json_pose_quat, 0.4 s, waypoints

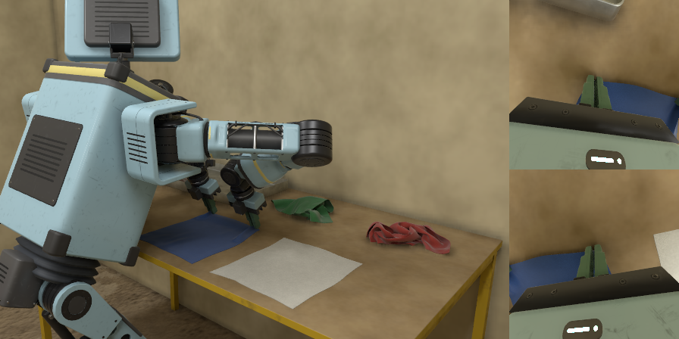R 401 -228 822, 43 1 -90, 0 -100 -1, 4. L 403 -37 822, 42 -1 -91, 0 -100 1, 4. Base. Camera -660 -1135 1366, 73 63 -26, 65 -76 1
{"right": {"position": [0.401, -0.228, 0.822], "rotation": [0.007, -0.976, -0.001, -0.218], "gripper": 0.004}, "left": {"position": [0.403, -0.037, 0.822], "rotation": [0.006, 0.977, 0.001, 0.214], "gripper": 0.004}, "base": [0.000, 0.000, 0.000]}

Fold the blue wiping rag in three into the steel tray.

{"right": {"position": [0.406, -0.221, 0.868], "rotation": [0.003, -0.973, -0.002, -0.231], "gripper": 0.000}, "left": {"position": [0.407, -0.032, 0.869], "rotation": [0.002, 0.974, 0.002, 0.227], "gripper": 0.001}}
